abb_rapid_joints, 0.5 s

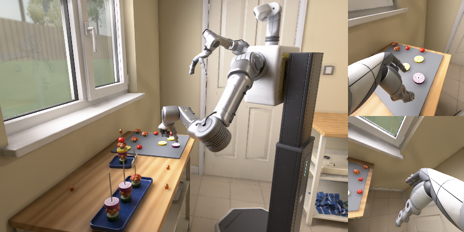R joints 91 50 -58 111 -111 96 -104, 559 -59 429, 0 0 -100, 100 0 0, 104, tips 9 -10 133, 25 112 135, 7 113 135, -11 113 131. L joints -14 54 -11 130 49 -50 35, 442 324 89, -5 -42 -91, -99 11 0, 43, tips 12 -10 134, 17 -92 136, 7 -47 80, -11 -44 71. Torso joints 788. Base. Camera -397 1192 536, 67 -70 -26, -73 -69 -1
T_ROB_R: MoveAbsJ [90.9,50.3,-58.2,111.0,-110.9,95.8,-103.5], vmax, fine, tool0;
T_ROB_R: g_MoveTo 103.7;
T_ROB_R: Set_thumb [8.8,-10.0,133.1];
T_ROB_R: Set_index [24.9,112.2,134.9];
T_ROB_R: Set_middle [6.5,112.7,135.3];
T_ROB_R: Set_ring [-11.4,113.1,131.3];
T_ROB_L: MoveAbsJ [-14.0,54.4,-11.5,130.2,48.8,-50.4,35.3], vmax, fine, tool0;
T_ROB_L: g_MoveTo 43.4;
T_ROB_L: Set_thumb [11.9,-9.7,134.1];
T_ROB_L: Set_index [16.7,-91.9,135.8];
T_ROB_L: Set_middle [7.0,-46.8,79.9];
T_ROB_L: Set_ring [-10.9,-43.9,70.8];
Set_torso [787.5];
Set_base [0.0,0.0,0.0];

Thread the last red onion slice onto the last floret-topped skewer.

T_ROB_R: MoveAbsJ [90.9,50.3,-58.1,111.2,-110.8,95.8,-103.4], vmax, fine, tool0;
T_ROB_L: MoveAbsJ [-4.1,52.8,-20.8,126.3,52.2,-51.1,28.4], vmax, fine, tool0;
T_ROB_L: g_MoveTo 43.6;
T_ROB_L: Set_thumb [11.6,-9.8,134.1];
T_ROB_L: Set_index [16.7,-92.0,135.8];
T_ROB_L: Set_middle [7.0,-47.1,79.4];
T_ROB_L: Set_ring [-10.9,-44.2,70.5];
